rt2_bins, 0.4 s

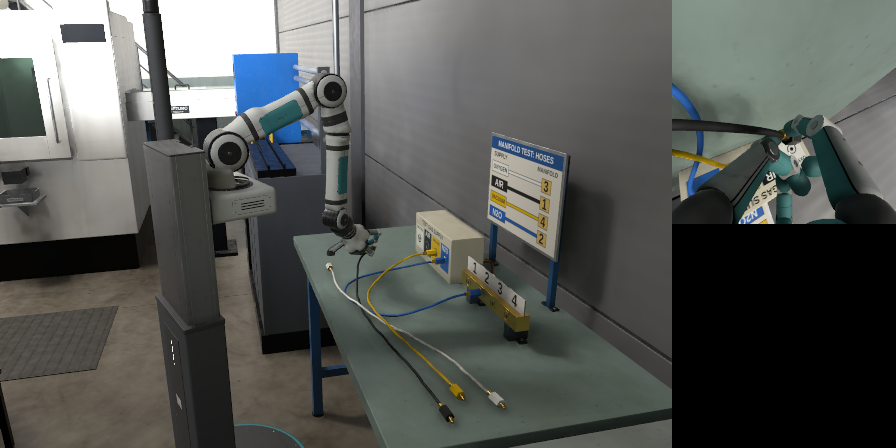R 563 -2 71, 68 26 -69, 65 23 73, 38, tips 0 28 100, 12 -4 144, 16 21 108, -16 22 108, -10 -4 144. Base. Camera -529 -1546 776, 50 81 -30, 84 -53 -2

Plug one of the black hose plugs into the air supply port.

0 177 119 128 128 128 72 193 128 128 128 128 128 128 128 128 128 128 128 128 128 128 128 128 128 128
